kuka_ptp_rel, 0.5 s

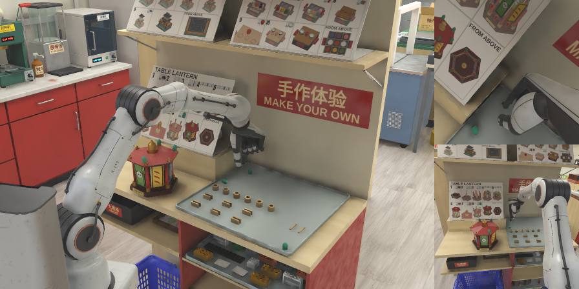R joints 28 35 75 6 42 -36, 749 -304 82, -1 4 -100, 97 -24 -2, 6, tips 21 47 176, 22 86 178, 9 62 106, -14 57 94, -30 55 85. Torso joints 453. Base. Camera -814 -572 831, 90 21 -39, 22 -97 0

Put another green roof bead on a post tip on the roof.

PTP_REL {A1 -1.17, A2 10.36, A3 -13.52, A4 -9.43, A5 2.42, A6 11.96}
GRIP(6.6)
